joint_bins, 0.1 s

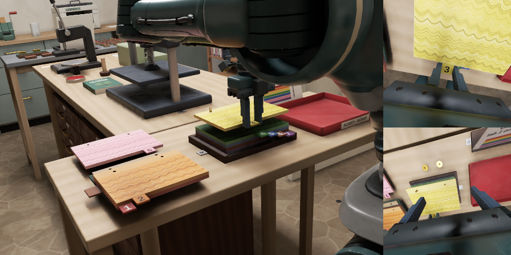R joints 113 36 -118 91 -72 76 58, 504 -186 207, 1 -1 -100, -15 -99 0, 110. L joints 89 4 -104 96 -93 76 -97, 366 -62 91, 0 0 -100, -16 -99 0, 26. Torso joints 449. Base. Camera -252 615 423, 74 -58 -35, -64 -77 -8

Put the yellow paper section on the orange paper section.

128 128 128 128 128 128 128 254 129 128 129 129 129 129 128 1 128 128 128 128
